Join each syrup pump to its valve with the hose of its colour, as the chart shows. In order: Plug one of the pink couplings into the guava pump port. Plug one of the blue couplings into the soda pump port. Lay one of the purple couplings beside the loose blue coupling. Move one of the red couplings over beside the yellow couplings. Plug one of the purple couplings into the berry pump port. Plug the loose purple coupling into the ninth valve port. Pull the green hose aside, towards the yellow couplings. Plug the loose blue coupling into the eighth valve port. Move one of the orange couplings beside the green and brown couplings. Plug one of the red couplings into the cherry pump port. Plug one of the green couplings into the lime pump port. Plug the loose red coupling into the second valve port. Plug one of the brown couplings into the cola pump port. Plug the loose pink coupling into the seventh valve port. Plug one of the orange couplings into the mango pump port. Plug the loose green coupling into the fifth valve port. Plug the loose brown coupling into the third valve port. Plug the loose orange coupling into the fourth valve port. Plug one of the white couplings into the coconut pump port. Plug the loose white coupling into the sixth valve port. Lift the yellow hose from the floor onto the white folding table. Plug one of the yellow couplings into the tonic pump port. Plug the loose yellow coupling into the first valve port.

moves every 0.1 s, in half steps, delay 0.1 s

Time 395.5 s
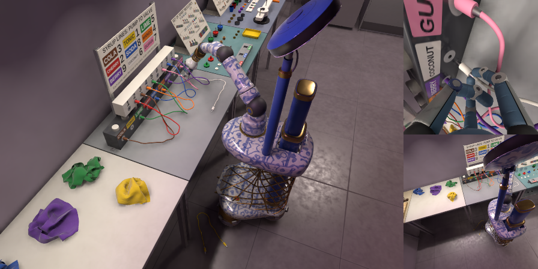C548 R466819677441581498571550451019t500528600i509506647m489506647e533737609

R490498505505508510500
R492498503503506506500
R489500503
R487500505
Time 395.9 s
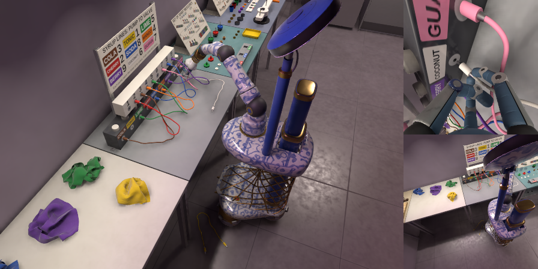C548 R463819678437577502566555449019t500528600i509506647m489506647e534736609

R490500505
R492498503
R492498503
hold
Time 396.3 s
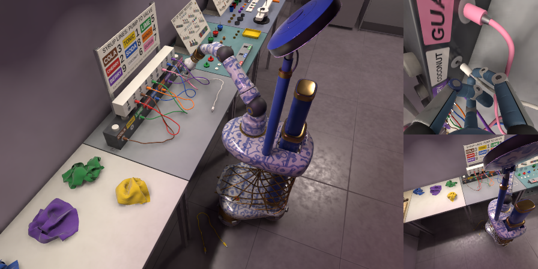C548 R462819679437578502566555448020t500528600i509507647m489508647e533737609

R493500502
hold
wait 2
R496502499
R500502497
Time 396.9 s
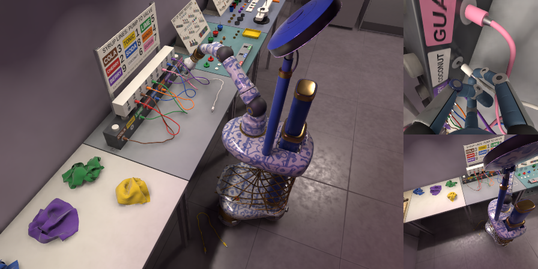C548 R462819679437578503566555448021t500528600i509509647m489510647e532738609

R504500496
R510500495
R514500494
R515500492
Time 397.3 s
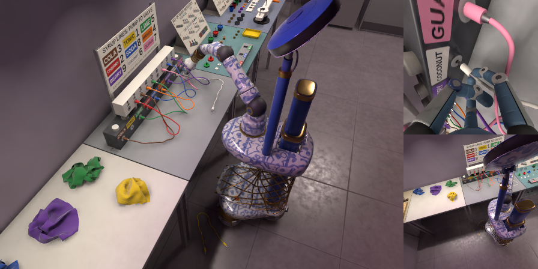C548 R463819678437577503566555449019t500528600i509506647m489508647e534736609

R513500495
R508500497
R504498498
hold
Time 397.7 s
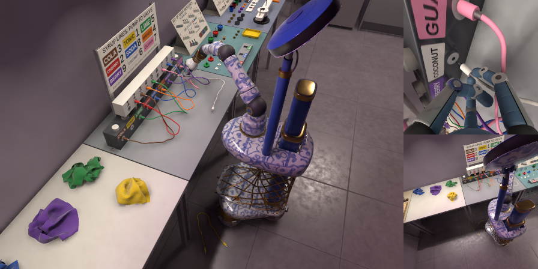C548 R465819677437577503565555449019t500528600i509506647m489507647e534735608

hold
hold
R503500500503506508500
R504500498505512515500
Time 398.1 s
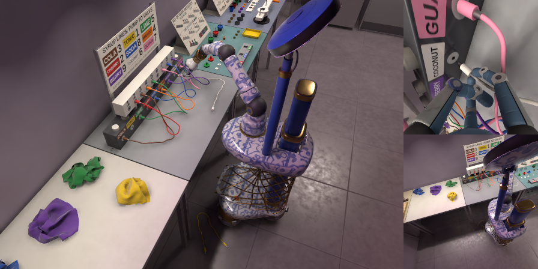C548 R465819677436577503565556448019t500528600i509506647m489507647e535734608

R506500497505514515500
R503500497505510513500
R501500499503506506500
hold
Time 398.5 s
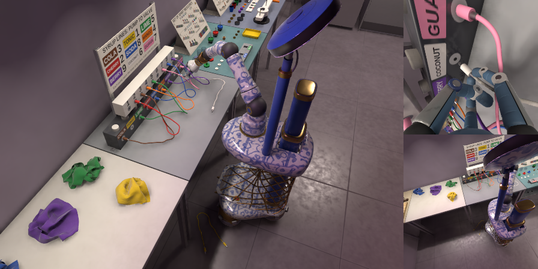C548 R466819677429570511555564446019t500528600i509506647m489507647e539731608

hold
hold
R494502503503502506500
R489502506503504508500
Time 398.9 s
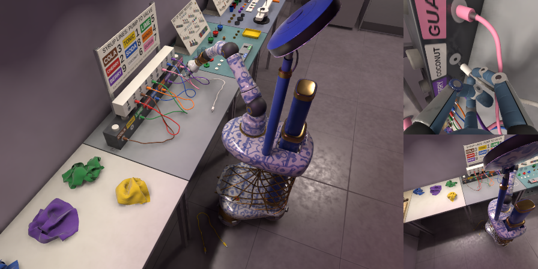C548 R465819677429569513553565446019t500528600i509506647m489507647e539730608

R489502506502504507500
R489500506
R490500505
R489500503
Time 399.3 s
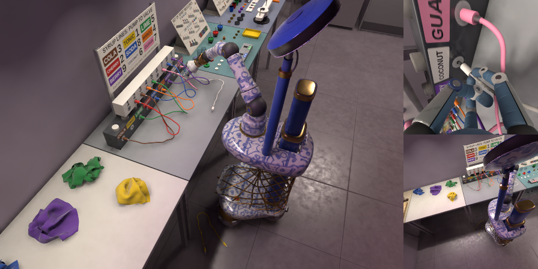C548 R463819678427567514550567445019t500528600i509506647m489507647e539731609

R492500503
R493498502
R493498502
R493498502
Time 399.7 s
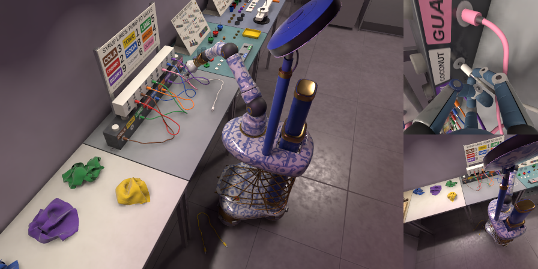C548 R462819679427567514551567445020t500528600i509507647m489509647e539732609

R493498502
hold
hold
R496500502
R500500500
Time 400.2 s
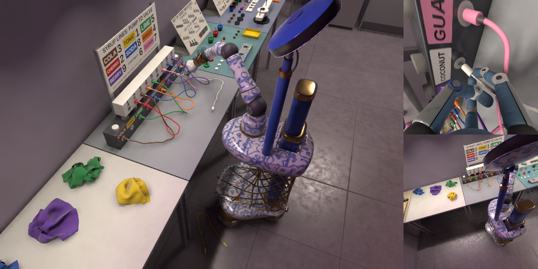C548 R462819679427567514551567445021t500528600i509508647m489510647e538732609

R506500497
R510500495
R514500494
R514500494
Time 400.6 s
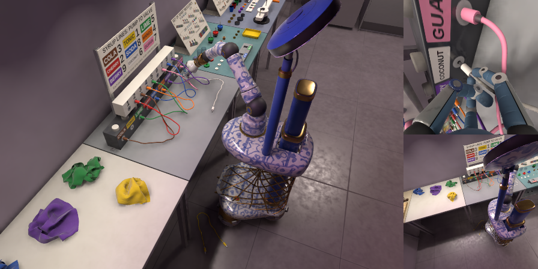C548 R464819678427567514550567445019t500528600i509506647m489508647e539731609

R511498494
R508498497
hold
R503500500
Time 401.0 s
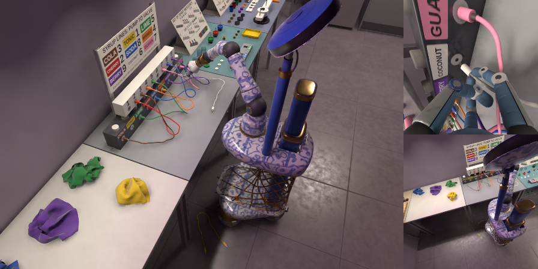C548 R466819677427567514550567445019t500528600i509506647m489508647e541730608

hold
hold
R494500503
R489500506
R486500506
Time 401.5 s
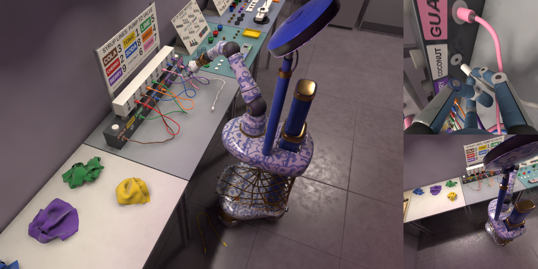C548 R465819677427567514550567445019t500528600i509506647m489508647e540730608

R489498506
R489498506
R490500505
R492500503
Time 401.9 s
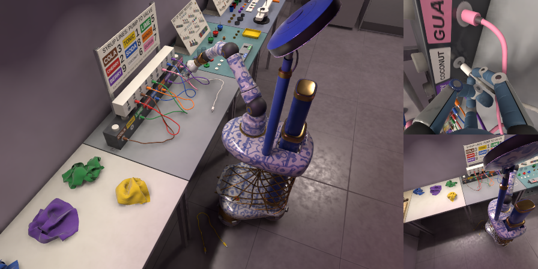C548 R463818679427567514550567445019t500528600i509506647m489508647e539732609

R493498502
R492498500
R492500500
hold
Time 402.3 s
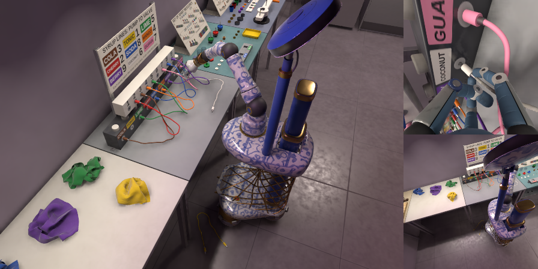C548 R462818679427567514551567445020t500528600i509507647m490509647e539732609

R493500502
hold
hold
R497500500
R499500499
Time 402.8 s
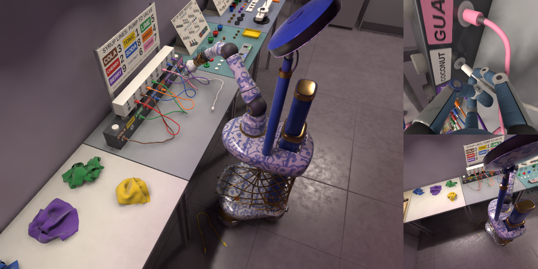C548 R462819679427567514551567445021t500528600i509508647m490510647e538732609

R504498496
R510498495
R514500494
R515500495
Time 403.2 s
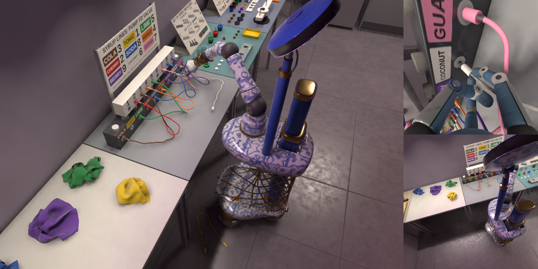C548 R463819678427567514550567445019t500528600i509506647m489508647e540731608

R513498495500498500500
R510500495
hold
hold
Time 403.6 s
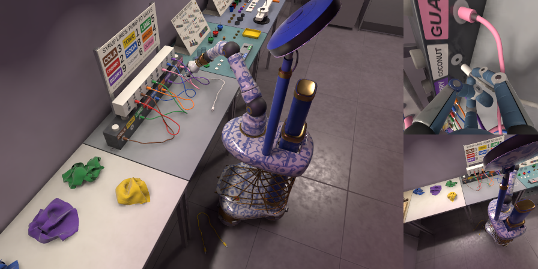C548 R466819677427567514551567446019t500528600i509506647m489508647e541730608

hold
R495498506
R490496510500502500500
R488498510
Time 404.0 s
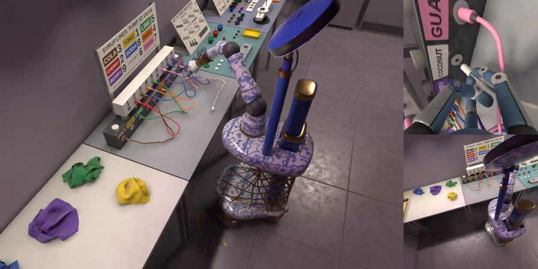C548 R465818678427567514551567446019t500528600i509506647m489508647e541730608

R489498506
R487500505
R489500503
R492500503
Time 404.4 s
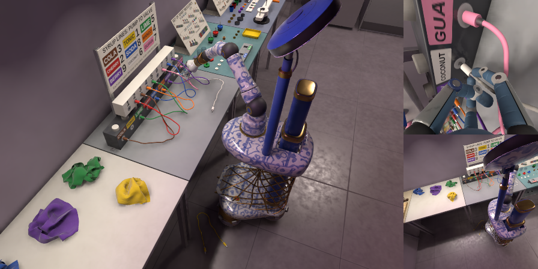C548 R463818679427567514551567445019t500528600i509506647m489508647e539732609

R492498503
R492500500
R490500499
hold
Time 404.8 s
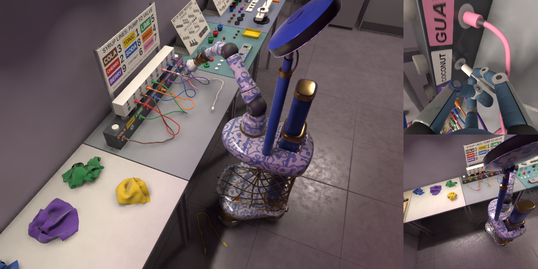C548 R462818679427567514551567445021t500528600i509508647m490510647e539732609

hold
hold
R496502499
R499502499
R504500496
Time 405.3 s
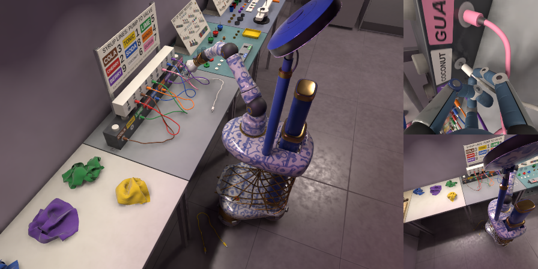C548 R462818679427567514551567445021t500528600i510508647m490510647e539732609

R510498495
R514500494
R514500494
R511498494
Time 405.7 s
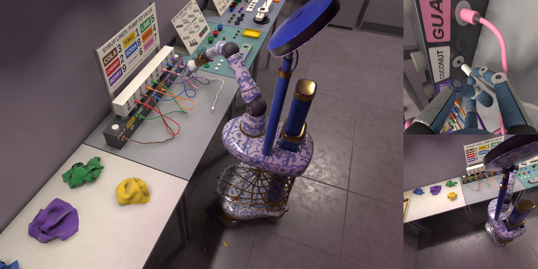C548 R464818678427567514550567445019t500528600i509506647m489508647e540731608

R508500497
R504500498
hold
hold
R497500503
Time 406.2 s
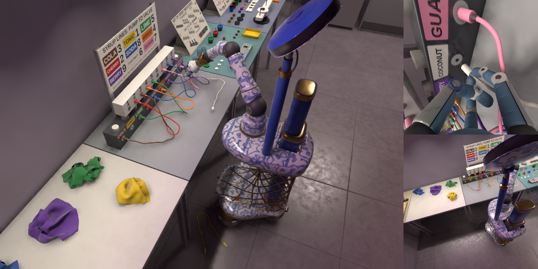C548 R466818677427567514550567445019t500528600i509506647m489508647e541730608

R495500506
R492500506
R493498504
R494498503
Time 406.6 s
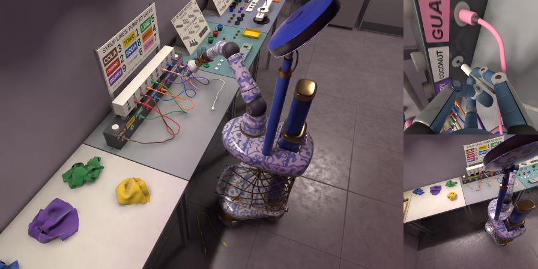C548 R464818678427567514550567445019t500528600i509506647m489508647e540731609

hold
hold
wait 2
R500500497
hold
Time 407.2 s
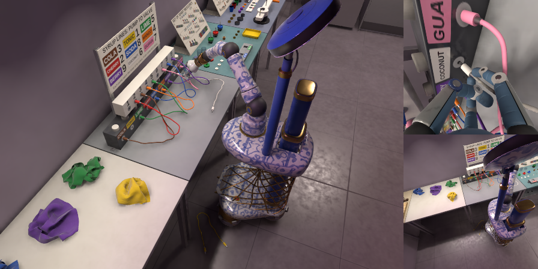C548 R464818678427567514550567445019t500528600i509506647m489508647e540731609

R498500496
hold
hold
hold
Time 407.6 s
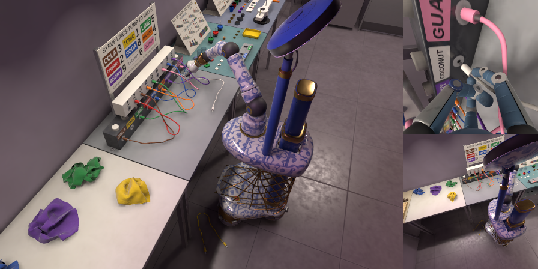C548 R464818678427567514550567445019t500528600i509506647m489508647e540731608

hold
R499500501
R494500503
R493498504
R490498505
R493500504
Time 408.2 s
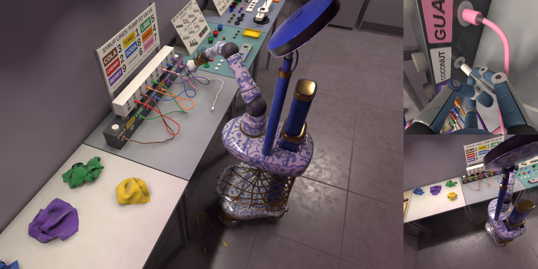C548 R462818679427567514550567445019t500528600i509506647m489508647e539732609

R494500503
hold
hold
hold
hold
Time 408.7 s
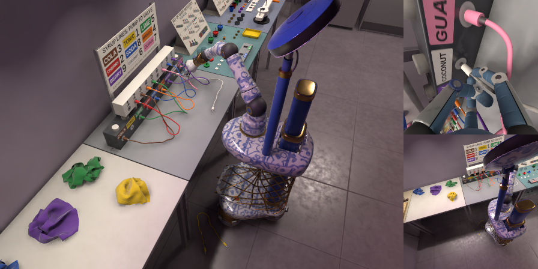C548 R462818679427567514550567445019t500528600i509506647m489508647e538732609

R494500500
R492500500
R487500502
R485498505
R482496508
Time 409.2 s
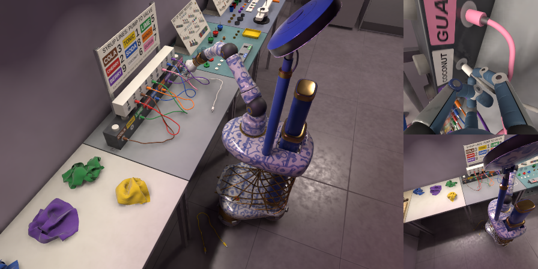C548 R461818679427567514550567445020t500528600i510507647m490509647e538732609

R479496508
R475494509
R471494511t500500502
R469496510t500499500
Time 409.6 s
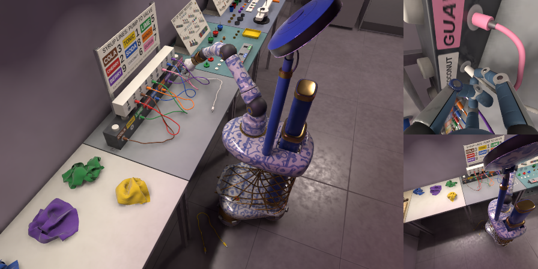C548 R459817681427567514551566445025t500528600i510511647m491515647e536734609

R469498510
R471498508t500500499
R471498508
R472498507
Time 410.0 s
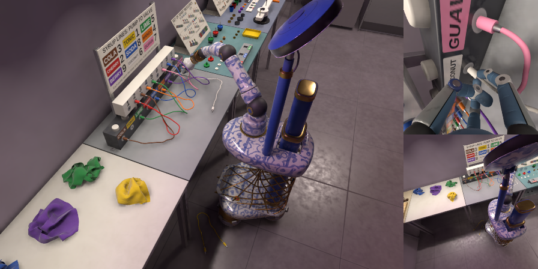C548 R458816682428568514552566445031t500528600i510517648m491521647e535735609

R472498504
R472496504
R475498504
R486506498
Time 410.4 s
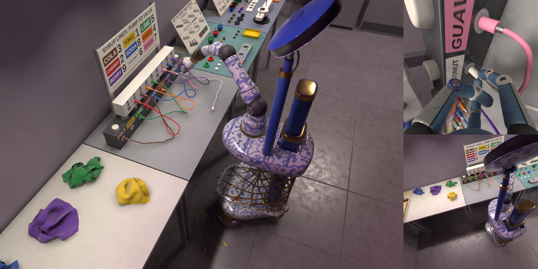C548 R457815682428569514552565445034t500528600i511519648m492522647e535735609

R500516492
R507518490
R508514491t500500502i490492495m506490496
R504508493i491498496m507496497
